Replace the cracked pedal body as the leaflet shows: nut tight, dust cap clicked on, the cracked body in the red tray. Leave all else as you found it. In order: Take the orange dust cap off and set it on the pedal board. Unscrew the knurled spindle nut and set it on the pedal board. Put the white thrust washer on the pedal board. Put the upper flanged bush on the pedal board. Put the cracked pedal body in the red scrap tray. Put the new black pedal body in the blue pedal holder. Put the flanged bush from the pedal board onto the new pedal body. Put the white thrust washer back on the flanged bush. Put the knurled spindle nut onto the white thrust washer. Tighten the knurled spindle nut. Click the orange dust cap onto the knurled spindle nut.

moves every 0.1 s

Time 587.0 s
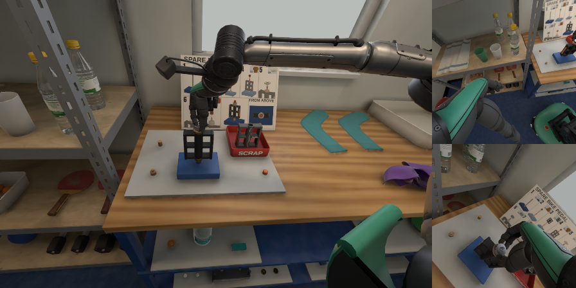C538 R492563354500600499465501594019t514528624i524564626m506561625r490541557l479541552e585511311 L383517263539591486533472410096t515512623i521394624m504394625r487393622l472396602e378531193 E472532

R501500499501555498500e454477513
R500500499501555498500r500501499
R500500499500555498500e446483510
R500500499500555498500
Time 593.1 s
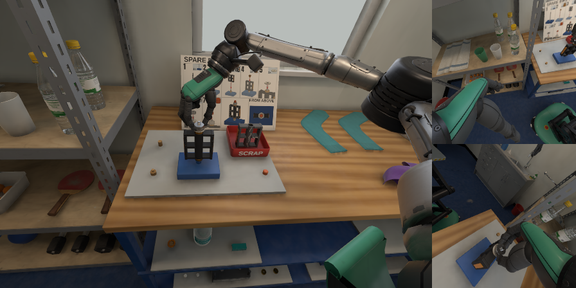C538 R492563354501600500406501466019t513529624i524565626m506562625r490540561l479540555e578522318 L383517263540591486533472410096t515512623i521394624m504394625r487393622l472396602e378531193 E472532

R502500500500555500500r500500497l500500498
R502500499501553500500
R502500499501551500500t503511497r500501497l500501498
R501500499501550500500e513491489
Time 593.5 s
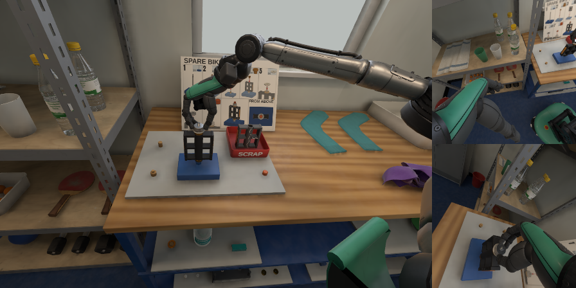C538 R492564355501600500408501539019t514529624i524565626m506562625r491541557l479541552e590521311 L383518263540591486533472410096t515512623i521394624m504394625r487393622l472396602e378531193 E472532

R501500499500550500500
R501500499501550499500r499501499l500501499
R501501499501552499500e483482506
R501501499501554498500
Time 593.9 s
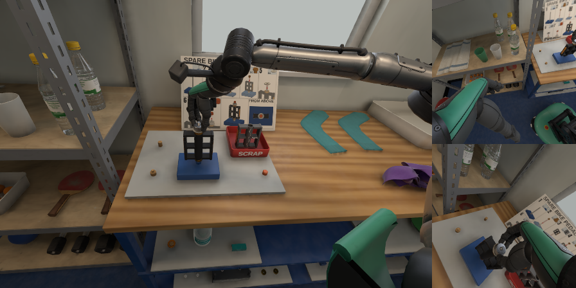C538 R492563354499600500456500590019t514529624i524565625m506562625r490542556l478542551e588515311 L383517263539591486533472410096t515512623i521394624m504394625r487393622l472396602e378531193 E472532

R500500499500555498500t503511497r500502499
R500501499500555498500e455478514
R500501499501554498500
R500500499501555498500e449483510
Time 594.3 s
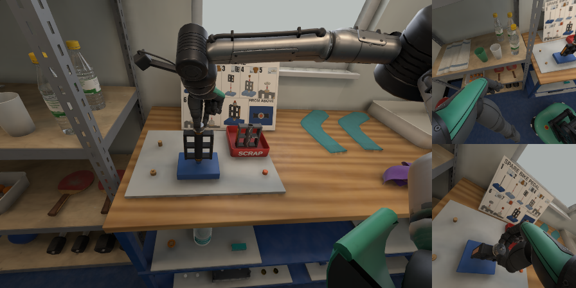C538 R492563354499600500522501598019t514529624i524565625m506561625r490543556l478542551e572507316 L383517263539591486533472410096t515512623i521394624m504394625r487393622l472396602e378531193 E472532

R500500500500555498500
R499501499500555498500e448489504
R499501499500555498500e450489500
R499500499500555498500e453489496
